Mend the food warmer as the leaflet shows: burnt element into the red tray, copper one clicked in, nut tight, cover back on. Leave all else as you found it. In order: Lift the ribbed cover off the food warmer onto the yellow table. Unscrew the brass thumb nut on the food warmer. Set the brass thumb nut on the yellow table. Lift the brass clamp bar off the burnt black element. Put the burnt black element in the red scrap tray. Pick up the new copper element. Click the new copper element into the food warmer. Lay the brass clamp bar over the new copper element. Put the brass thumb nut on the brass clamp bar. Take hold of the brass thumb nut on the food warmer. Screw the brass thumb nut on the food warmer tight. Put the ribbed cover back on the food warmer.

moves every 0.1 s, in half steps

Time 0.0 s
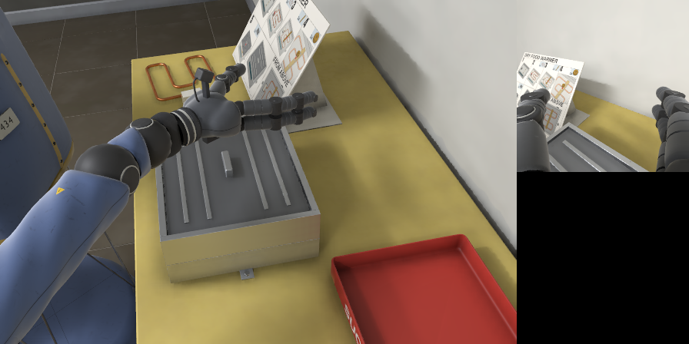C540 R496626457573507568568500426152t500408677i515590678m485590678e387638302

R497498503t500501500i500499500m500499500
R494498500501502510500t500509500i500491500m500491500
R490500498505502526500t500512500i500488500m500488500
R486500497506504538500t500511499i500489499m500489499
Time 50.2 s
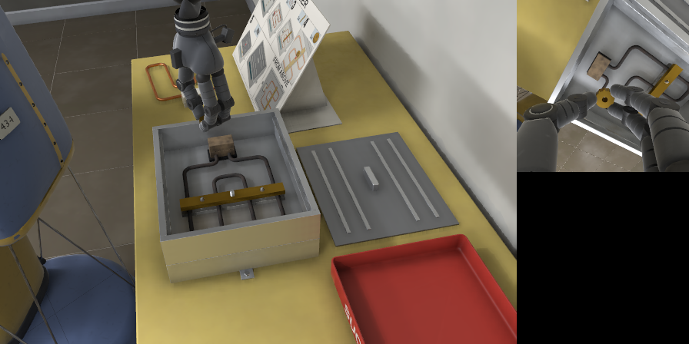C540 R463644467500600499561499421017t500480676i515520678m485519678e408526376

R460498605501534499500e537500556
R458500607503534500500e538502560
R458502604501534501500e538502563
R460514600501534501500e543510564
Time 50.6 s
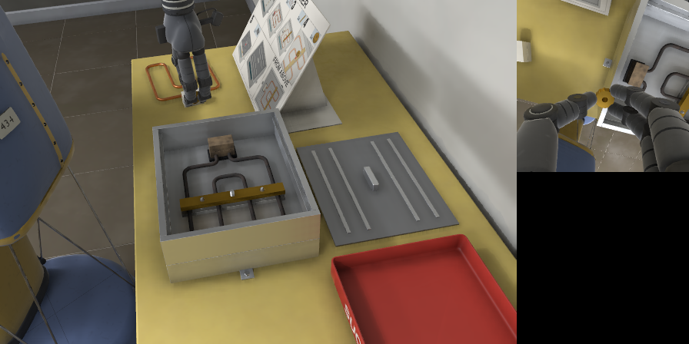C540 R455645490500600499539499408017t500480676i515520678m485519678e416524391

R463534594503530500500e548518565
R470562576503524500500
R479582553503518500500
R488598528
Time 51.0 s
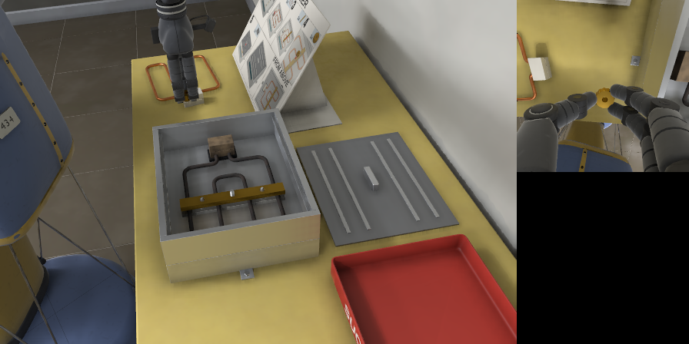C540 R449657506500600499521499402017t500480676i515520678m485519678e427530405

R494600511500502500500e559552524
R497578503e542540515
R496554501501500499500e530530508
R497526500
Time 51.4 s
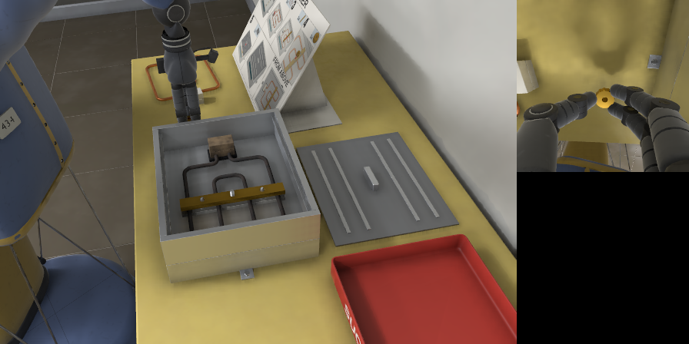C540 R448675508500600499520499402017t500480676i515520678m485519678e437539411

hold
hold
hold
R501514504
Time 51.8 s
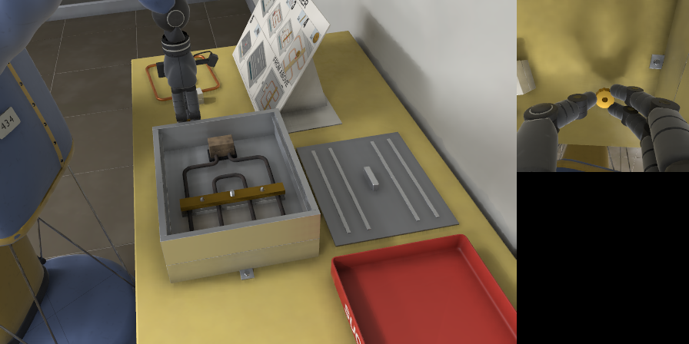C540 R448676508500600500520500402017t500480676i515520678m485519678e438539410

R501526507i500481492m500483494
R500528506
R499520504
R497510503
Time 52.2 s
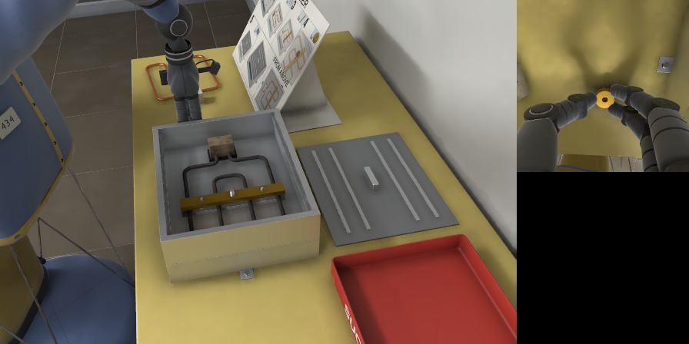C540 R448682508500600500520500402017t500480676i515520677m485519678e441543412

hold
hold
hold
R499496501t500511496i500490497m500491497
Rt500501500i500499500m500499500
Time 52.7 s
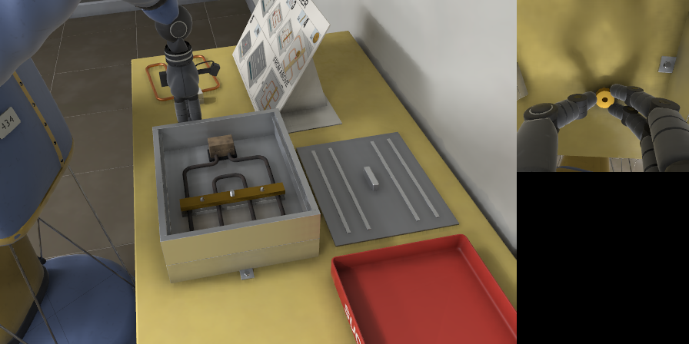C540 R448682508500600500520500402017t500479676i515520678m485519678e441543412

R499496501t500499500i500501500m500501500
Rt500498500i500503500m500503500
Rt500497499i500504499m500503499
Rt500493500i500508500m500509500
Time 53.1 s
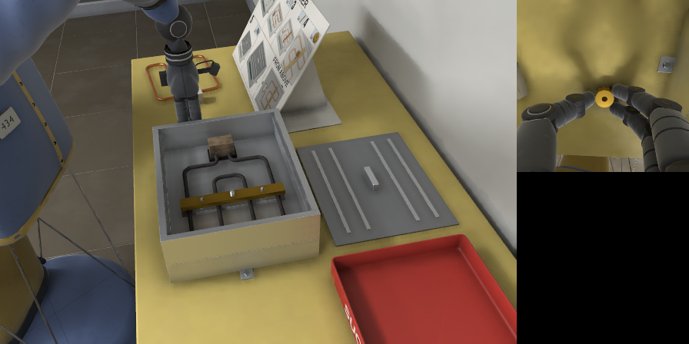C540 R448682508500600500520500402024t500476676i515523678m485522678e441543412

Rt500492500m500508500
R499494501t500495500
R499474501t500498500m500502500
R499450501e476474487
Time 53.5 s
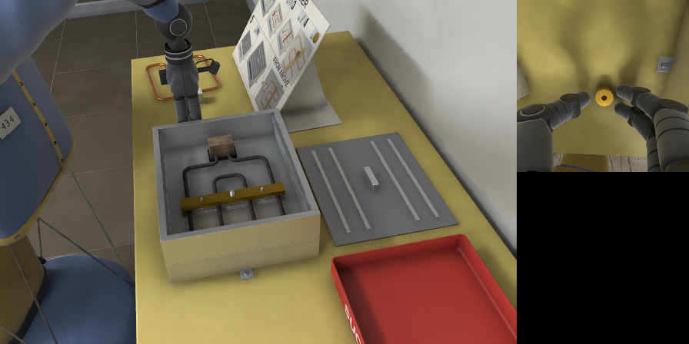C540 R448680508500600500520500402038t500469676i515529678m485530678e440542411

R497422503e461460482
R499404501e452454476
R502396493e447454471
R507398482e446458464
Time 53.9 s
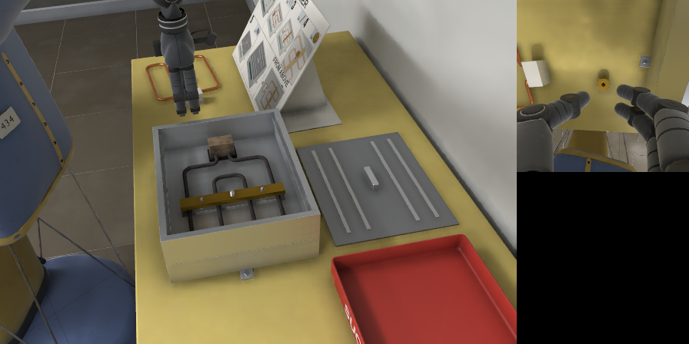C540 R448661507501600500520500402038t500469676i515530678m485530678e429532406

R516412459e447468448
R525428437e450476437
R533454419e460490430
R536478410499502501500e470502429
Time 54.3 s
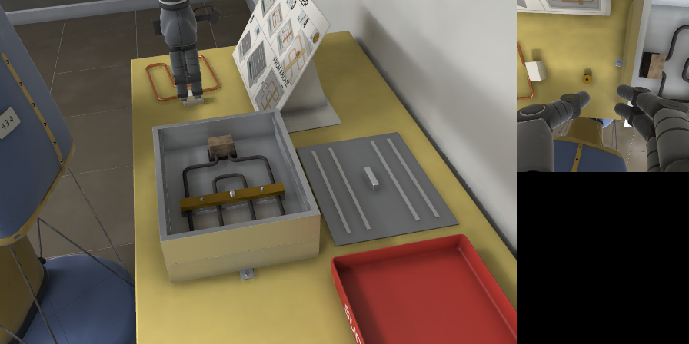C540 R454645494501600501520500402038t500469676i515530678m485530678e418526393

R537492406e474508430
R539496402e473510432
R537498403e473512434
R537498403e474512439
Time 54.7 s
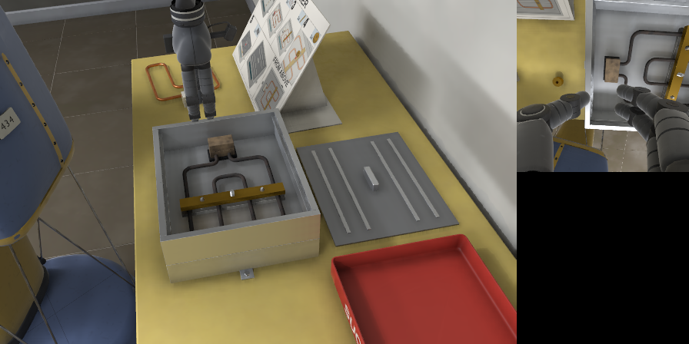C540 R462644472500600501519501402038t500469676i515530678m485530678e412529377

R539498405e474512442
R537498406e476514446
R536498405e474514450
R537500406e475514454
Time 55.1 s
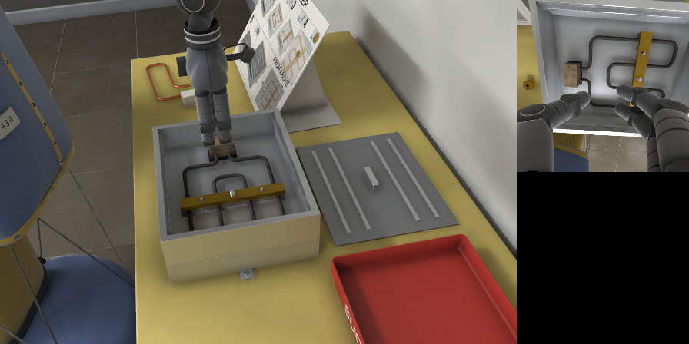C540 R471645451499600501519501402038t500469676i515530678m485530678e406532364

R536510410e484520457
R531526423e494524462
R519536454
R506538483
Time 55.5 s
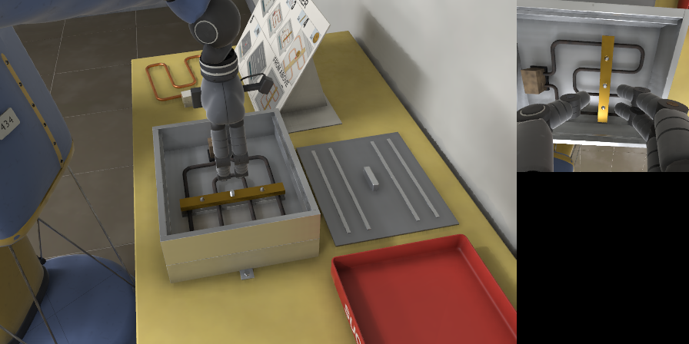C540 R477650434499600501519501402038t500469676i515530678m485530678e404536355

R500524500
hold
hold
hold
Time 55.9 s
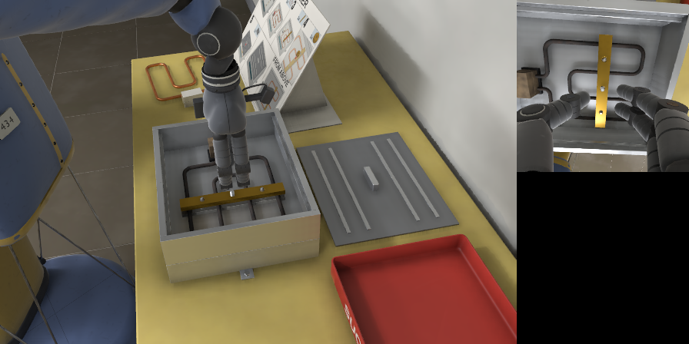C540 R477653434500600500519500402038t500469676i515530678m485530678e405537355

R496522504500502500500
R496544504
R497552503
R497546503e519522493
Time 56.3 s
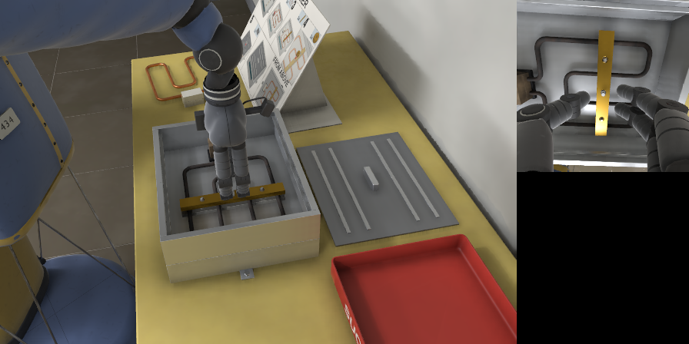C540 R477661434500600500518500402038t500469676i515530678m485530678e409541354

R497540503e517518495
R497530503
R497516503
hold
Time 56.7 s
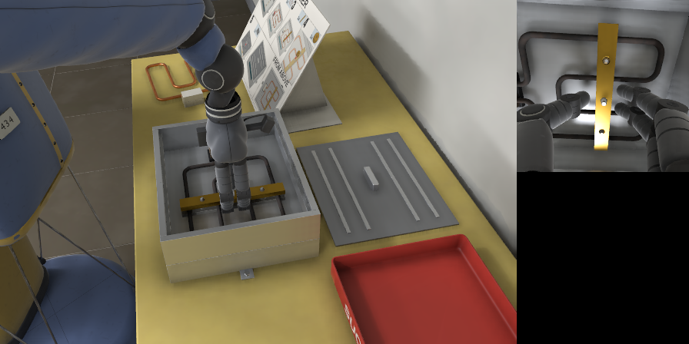C540 R477668434500600500518500402038t500469676i515530678m485530678e412544354

hold
Rt500503501i500496500m500495500
Rt500511500i500488500m500487500
R499498501t500512500i500488500
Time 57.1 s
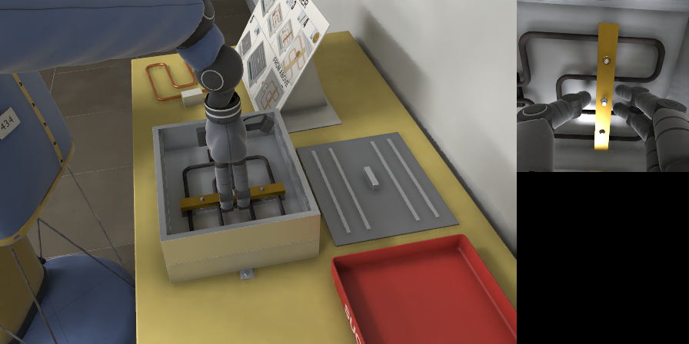C540 R477668434500600500518500402030t500473677i515525678m485525678e412544354

Rt500501500i500499500m500498500
Rt500503498i500498498m500496497
Rt500513494i500491496m500490495
Rt500521490i500484493m500483492
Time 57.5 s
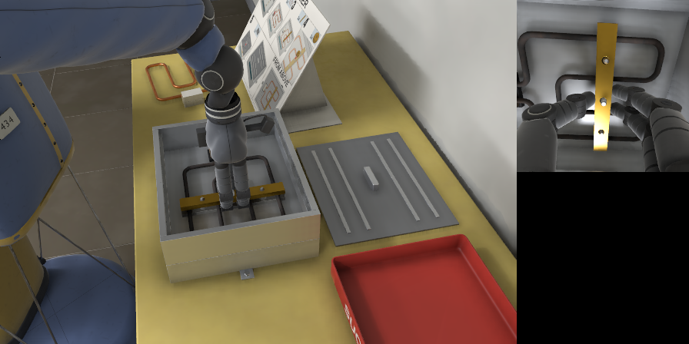C540 R477669434500600500518500402020t500479675i515521677m485521678e412544354

Ri500485494
Rt500520491i500484494m500482493
Rt500520492m500482494
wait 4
R499494504
hold
hold
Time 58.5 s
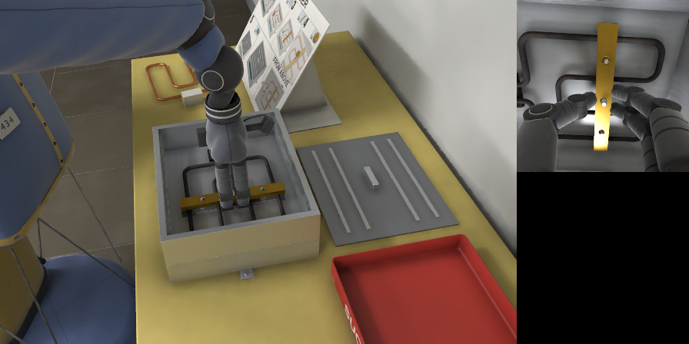C540 R477669434500600500518500402018t500480675i515521677m485521678e412544354

R497480503
R497468503
R497462503
R497460503
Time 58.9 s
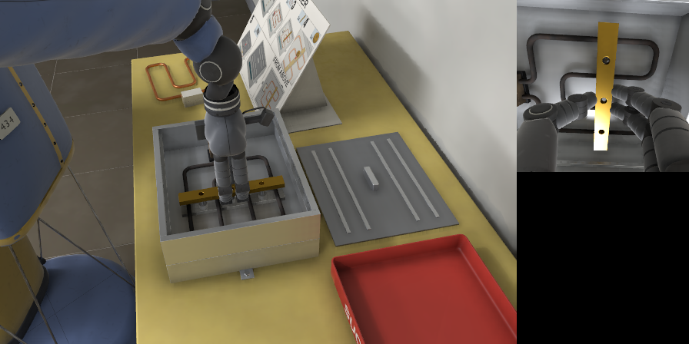C540 R477664434500600500518500402018t500480675i515521677m485521678e410542354

R500446503e477478505
R503434497
R513434473
R528446445
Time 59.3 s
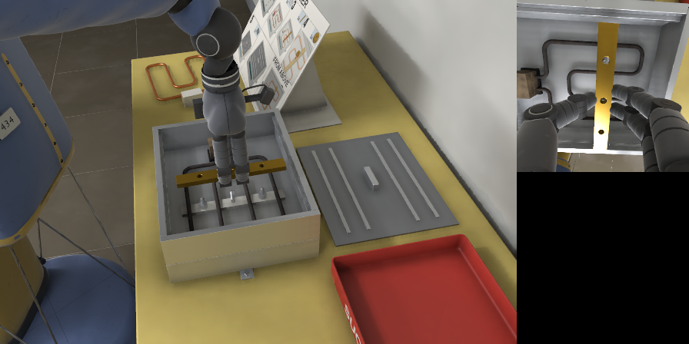C540 R478652432500600500518500402018t500480675i515521677m485521678e404537354

R538470427
R543488420e489508480
R543498420e495510483
R537502429e499512484
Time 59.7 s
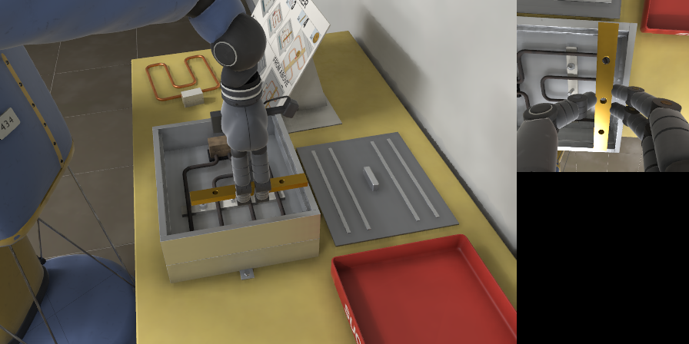C540 R487648414499600501518501402018t500480675i515521677m485521678e400539350

R522514454e504516487
R510524479e510516490
R501516496e510510496
R499502501e504504499
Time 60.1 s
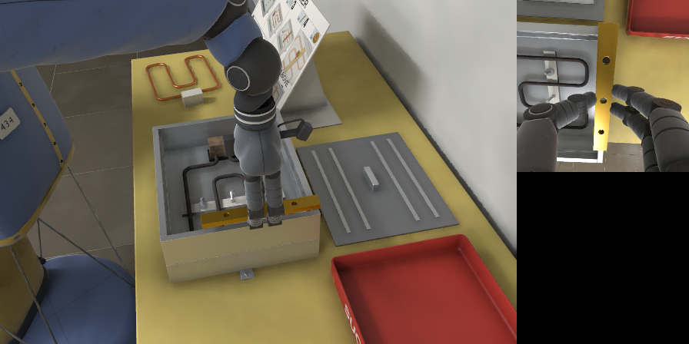C540 R491653407499600500518500402018t500480675i515521677m485521678e401541348

hold
hold
R499504501
R500512500
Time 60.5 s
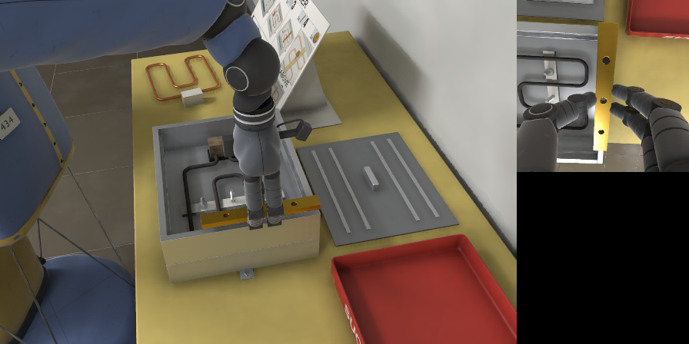C540 R491654407500600500518500402018t500480675i515521677m485521678e401541347

R500514500
R499512501
R497506503
hold
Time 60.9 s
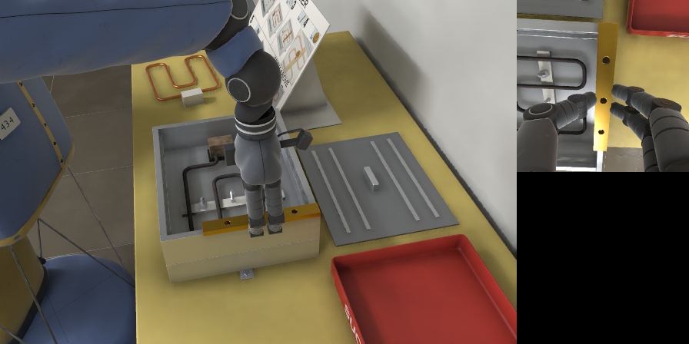C540 R491657407500600500518500402018t500480675i515521677m485521678e402543347

hold
Rt500515494i500487496m500486495
Rt500505499i500496499m500495499
Rt500499500i500501500m500501500
Rt500498500i500502500m500502500
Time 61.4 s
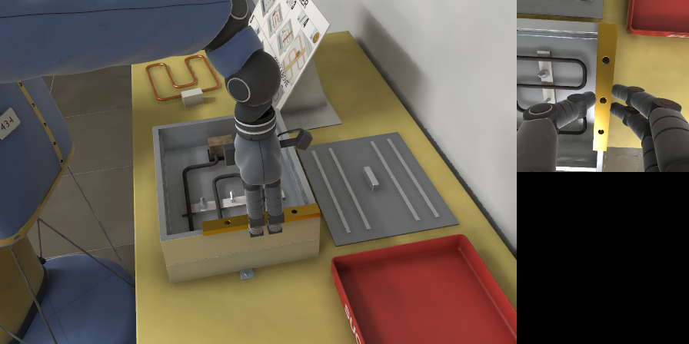C540 R491657407500600500518500402021t500478676i515522677m485521678e402543347

Rt500497499i500503499m500503499
Rt500497500i500504500m500504500
Rt500494500i500506500m500506500
R499490501t500492501i500507501m500507500
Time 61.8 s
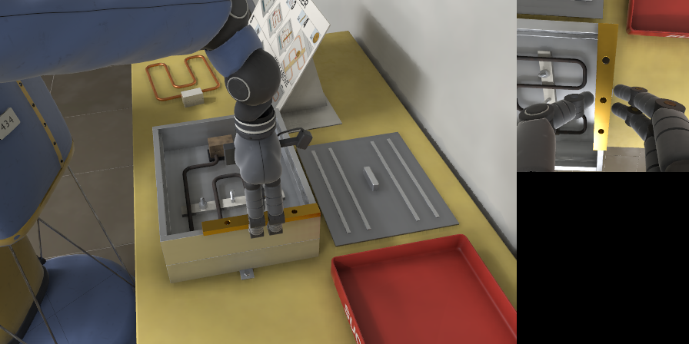C540 R491657407500600500518500402029t500474676i515526677m485526678e402543347

R499468504t500485501i500514501m500514500
R494450514500508500500t500484501i500515501m500515501
R487440535499522499500m500512500
R481446555499536499500i500506500m500506500e500476525
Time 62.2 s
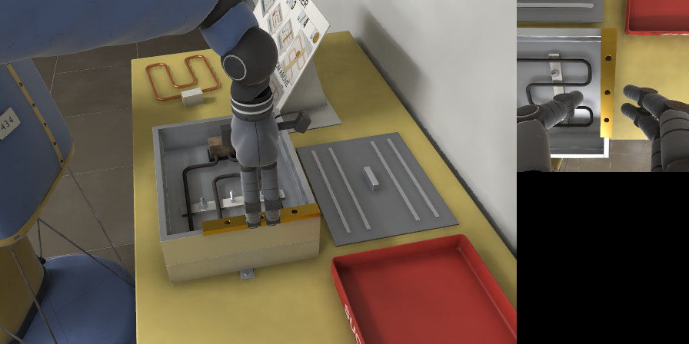C540 R490648410500600500510500401061t500457677i515541678m485541678e400540349

R476464576500550500500e511484528
R470486587501558501500
R470496590501562501500
R469498591500564500500
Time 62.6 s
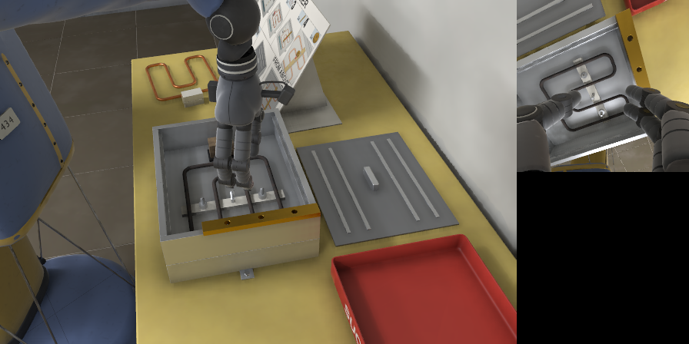C540 R484644428500600500469500405065t500456677i515543678m485543678e404537355

R469498591500562500500e532500530
R470498593501560501500e533500532
R470498593503562500500e535504533
R469498591501564499500
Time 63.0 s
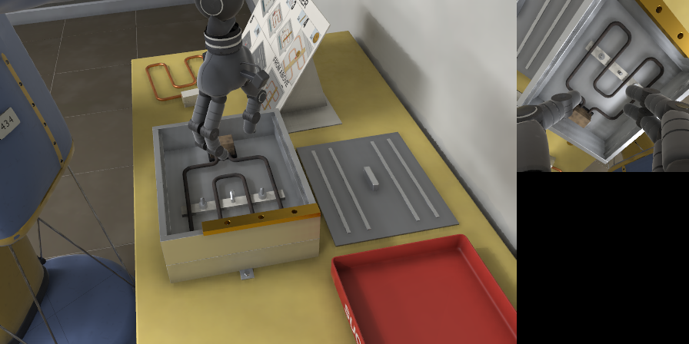C540 R478643448500600499429500430065t500456677i515543678m485543678e411536363

R469498591500562500500
R470502590501560501500
R471512586503558500500e540510539
R476522570503548500500
